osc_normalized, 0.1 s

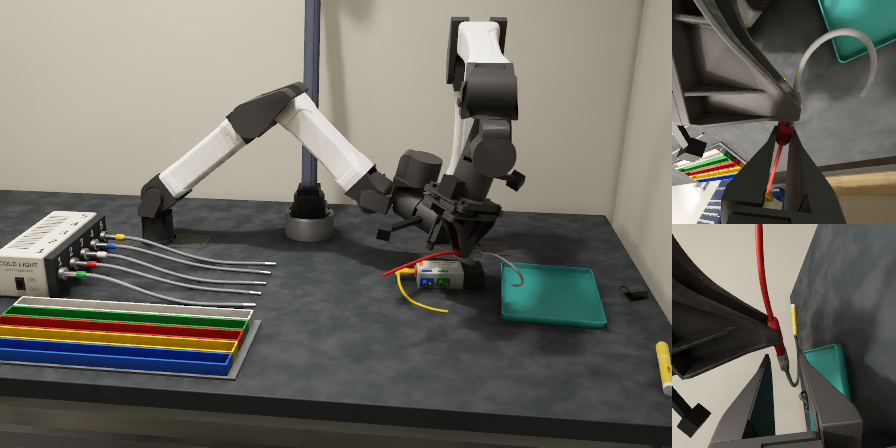R 335 291 108, 69 69 -20, 4 -30 -95, 32. L 359 273 123, 5 -31 -95, 76 63 -16, 16. Camera 1440 141 575, -93 -6 -36, -6 100 0

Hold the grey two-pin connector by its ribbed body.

[0.000, 0.000, 0.000, 0.000, 0.000, 0.000, 0.15, 0.000, 0.000, 0.000, 0.000, 0.000, 0.000, 0.84]
